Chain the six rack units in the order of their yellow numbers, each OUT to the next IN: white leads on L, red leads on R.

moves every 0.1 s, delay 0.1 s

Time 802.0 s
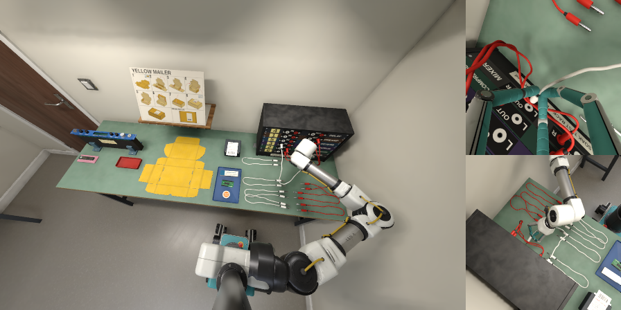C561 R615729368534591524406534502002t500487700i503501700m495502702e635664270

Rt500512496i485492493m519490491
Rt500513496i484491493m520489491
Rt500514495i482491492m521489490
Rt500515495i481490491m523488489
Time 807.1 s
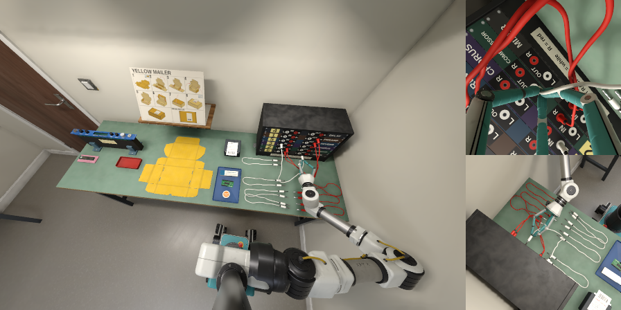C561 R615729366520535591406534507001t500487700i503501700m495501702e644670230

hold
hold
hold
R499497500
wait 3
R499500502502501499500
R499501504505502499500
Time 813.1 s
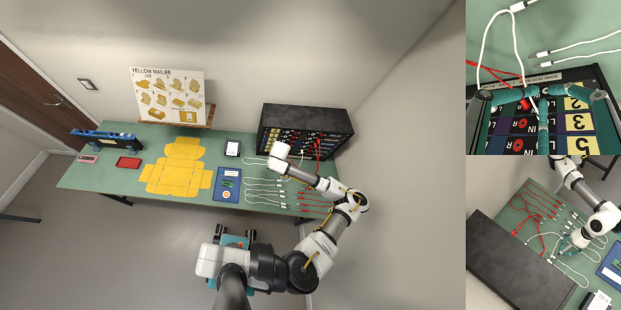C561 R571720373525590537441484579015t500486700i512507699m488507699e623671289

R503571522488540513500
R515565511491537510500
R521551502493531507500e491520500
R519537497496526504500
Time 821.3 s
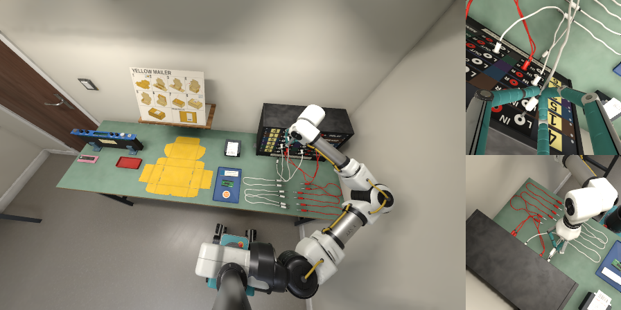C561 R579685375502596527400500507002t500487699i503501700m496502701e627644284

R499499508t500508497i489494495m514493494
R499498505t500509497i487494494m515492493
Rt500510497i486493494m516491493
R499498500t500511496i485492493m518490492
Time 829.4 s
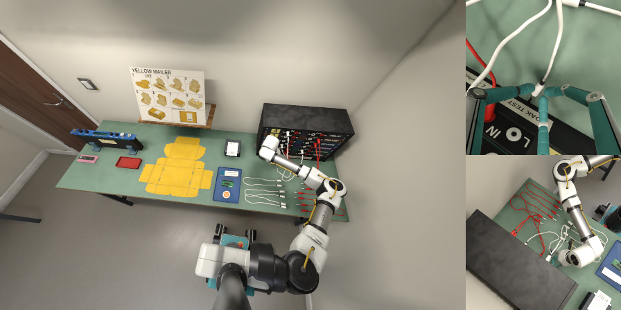C561 R578750380534594511409529528013t500478699i507504699m493504699e611675300

R502516491
R502515493
R502512495
R501508497
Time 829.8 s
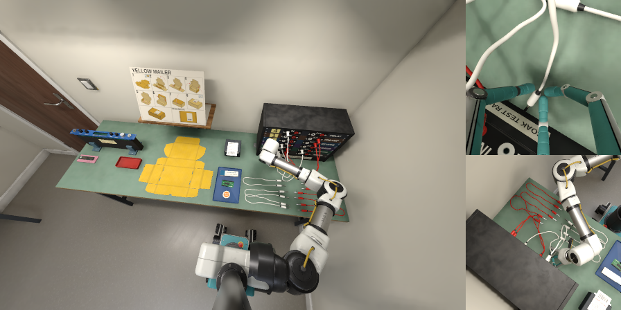C561 R579755377534594511409529528013t500478699i507504699m493504699e612677298

hold
R499501499501500500500
R499499499
hold
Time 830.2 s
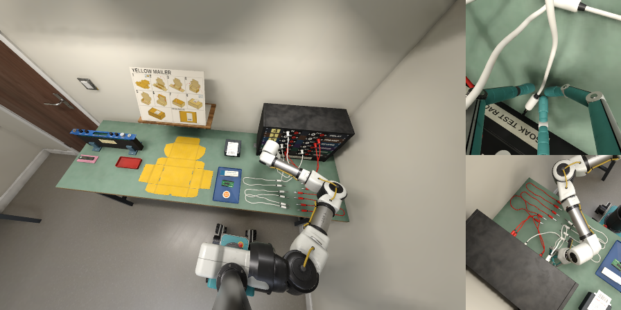C561 R580758377533594511409529528013t500478699i507504699m493504699e612678297

hold
R499500500
R500501501
R500502501
hold
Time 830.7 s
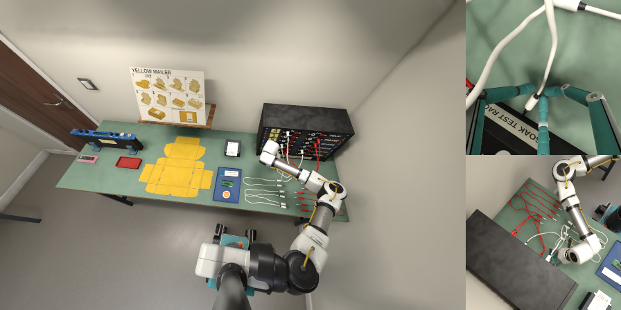C561 R580758377533594512409529528013t500478699i507504699m493504699e612678297

R499500500i501501501
Ri501502502
Ri501503502
Ri502505503
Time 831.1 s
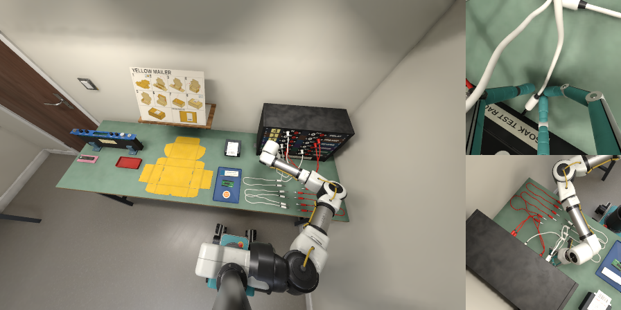C561 R580758377533594512409529528013t500478699i507503699m493504699e612678297

R500500500t500505500i495498500m504498500
hold
R501500500t500505500i494498500m504497500
Rt500505500i495498500m505497500
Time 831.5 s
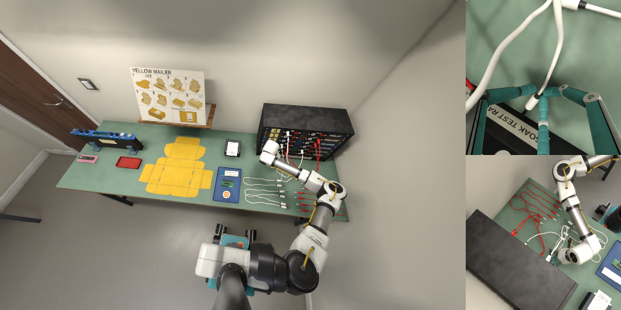C561 R580758377533594512409529528007t500482699i505502700m494503700e612678297

Rt500505500i494498499m506497499
Rt500501500i497499499m504499499
R500500499t500510496i485492493m516492493
Rt500519492i474486486m527485486
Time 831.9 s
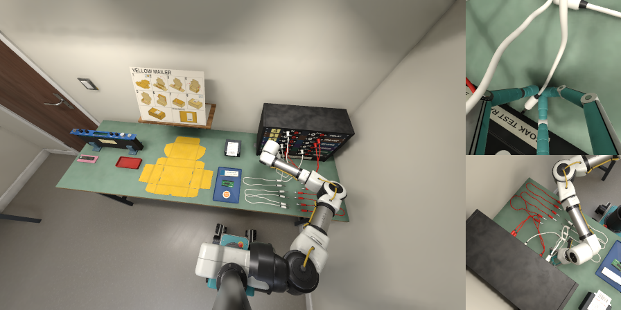C561 R580758377533594512409529528004t500485700i504501701m495502701e613678297

Rt500526489i466482480m534481480
Rt500522491i470485484m530484483
Rt500517494i475488488m524487487
hold
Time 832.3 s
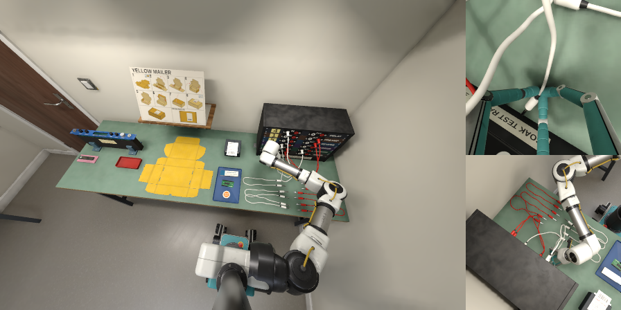C561 R580758377533594512409529528000t500487699i503499699m497501700e613678297

R499498499
R495493496500499500500
R489486493
R481475488501498500500
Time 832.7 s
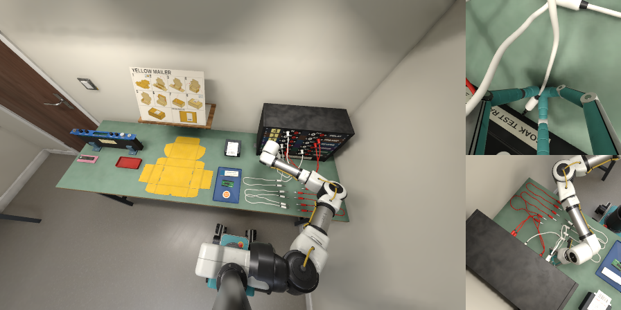C561 R580758377533594512409529528001t500487699i503499699m497502700e613678297

R474465484501498499500
R468451481501497499500e499481506
R464439481501497499500e497475509
R464426483501497499500e495459512
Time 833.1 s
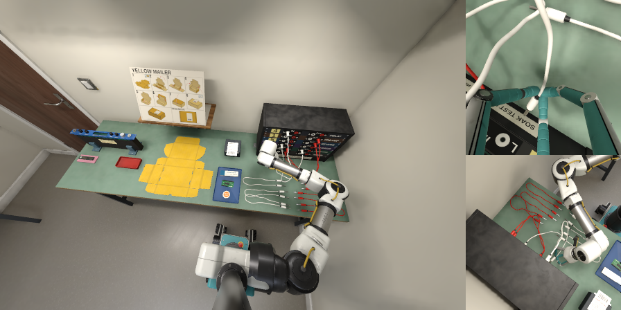C561 R573749373533593514408529526001t500487699i503499699m497502700e613675298

R466418486501496499500e495436512
R472411489501496499500t500518493i474487487m526485486e494417509
R477408490501496499500t500521492i471486485m529484484e494408503
R486407489501497499500t500523491i468484483m531482482e494409493
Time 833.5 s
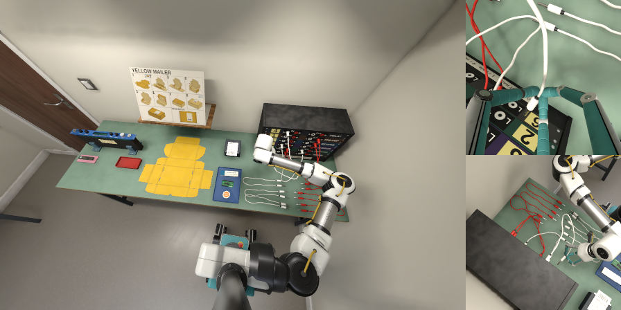C561 R564728369534593517407529523001t500487699i503499699m497502700e611658301

R494406488501496499500t500517494i475488488m524486487e497417484
R507408486501496499500e502424474
R520411485501496499500e510436465
R538420486501496499500e518445455
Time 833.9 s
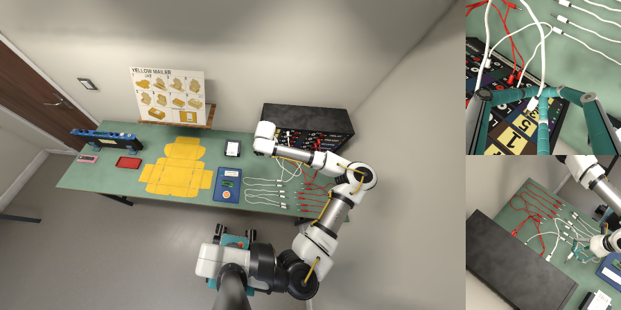C561 R560695366534592520407530519001t500487699i503499699m497502700e610630298

R555432487501497499500e527464451
R570453489501496499500e536486450
R580476492501496499500e542507451
R582506495501496498500
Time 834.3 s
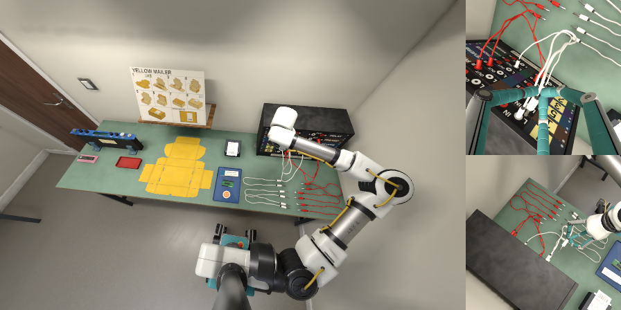C561 R572674363534591522406531516001t500487699i503499699m497502700e618616284

R579531499501496498500
R569553501502496498500
R559566503502497498500
R547573504502497497500
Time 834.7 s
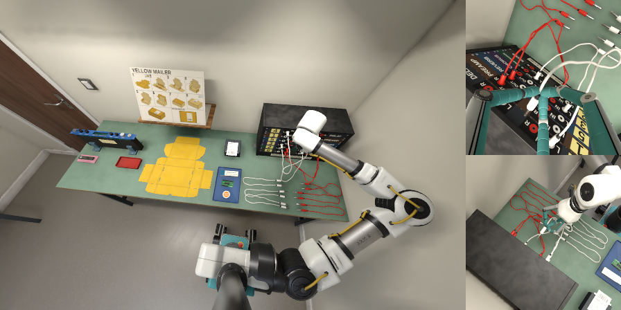C561 R598676362534591525406531512001t500487699i503499699m497502700e630625271

R537575505502497497500
R524571507502496498500
R513563508
R505550508501497499500
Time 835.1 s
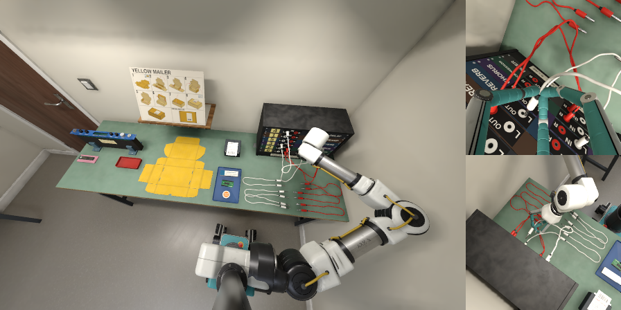C561 R614702364535590528406533509001t500487699i503499699m497502700e636639265

R500538508
R498523505
hold
R498503500
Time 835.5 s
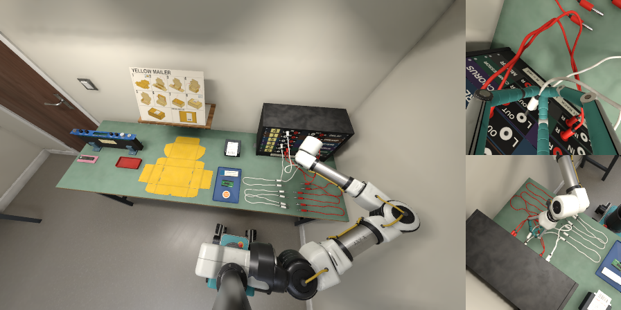C561 R615716367535589529406534507001t500487699i503499699m497502700e636644267

hold
hold
hold
R499499501503502499500
R498499503505504499500e501501499
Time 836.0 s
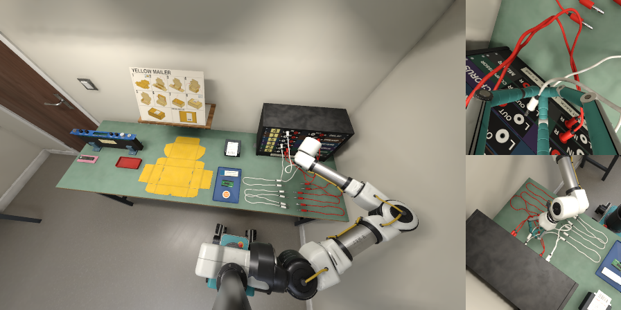C561 R615718367535589529406534507001t500487699i503499699m497502700e636645267

R498500504506506499500
R498499505506506499500
R499499507505505500500
R499499509
